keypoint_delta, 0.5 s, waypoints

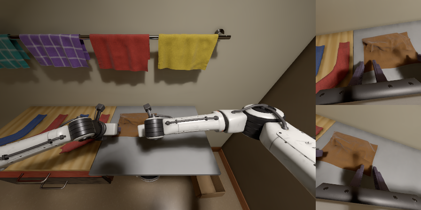R -23 489 345, -5 82 57, 98 -6 18, 34. L -236 491 343, 0 82 57, 100 -1 0, 33. Base. Head 0 42. Camera 1298, 0 67 74, 100 0 0

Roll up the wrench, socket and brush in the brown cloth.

R485513494510497509512504491 L500511493498500502498499502 B500500500
